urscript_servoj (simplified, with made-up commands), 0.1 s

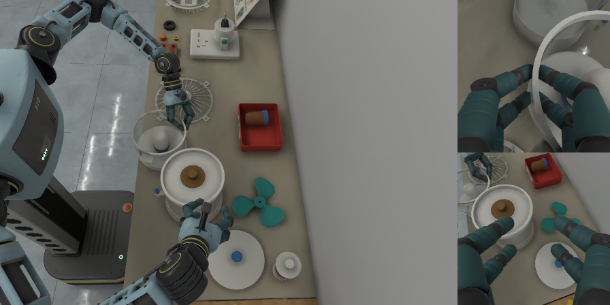R joints 63 57 -39 92 -70 81 -132, 539 -207 366, 23 73 -65, 95 -30 0, 41, tips 19 -29 131, 19 29 131, -19 29 131, -19 -29 131. L joints 57 76 -81 111 -67 39 -138, 447 195 121, 22 -67 -71, -89 -43 13, 0, tips 18 8 130, 19 -5 130, -19 -8 130, -19 5 130. Torso joints 701. Base. Camera 526 -455 1100, 7 49 -87, 100 -3 7
right: servoj([1.1047, 0.9987, -0.6808, 1.6036, -1.2195, 1.4155, -2.2975])
right: rq_move(160)
right: set_thumb([0.019, -0.029, 0.131])
right: set_index([0.019, 0.029, 0.131])
right: set_middle([-0.019, 0.029, 0.131])
right: set_ring([-0.019, -0.029, 0.131])
left: servoj([1.0029, 1.3228, -1.4212, 1.9393, -1.1643, 0.6812, -2.4069])
left: rq_move(255)
left: set_thumb([0.018, 0.008, 0.130])
left: set_index([0.019, -0.005, 0.130])
left: set_middle([-0.019, -0.008, 0.130])
left: set_ring([-0.019, 0.005, 0.130])
set_torso([0.701])
set_base([0.000, 0.000, 0.0000])

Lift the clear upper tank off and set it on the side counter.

right: servoj([1.1032, 1.0005, -0.6799, 1.6058, -1.2183, 1.4148, -2.2977])
right: rq_move(159)
right: set_index([0.019, 0.029, 0.132])
left: servoj([0.9720, 1.3246, -1.4330, 1.9443, -1.1870, 0.6177, -2.4439])
left: set_thumb([0.019, -0.023, 0.108])
left: set_index([0.019, 0.037, 0.088])
left: set_middle([-0.019, 0.038, 0.085])
left: set_ring([-0.019, -0.036, 0.089])
set_base([0.000, 0.000, -0.0002])
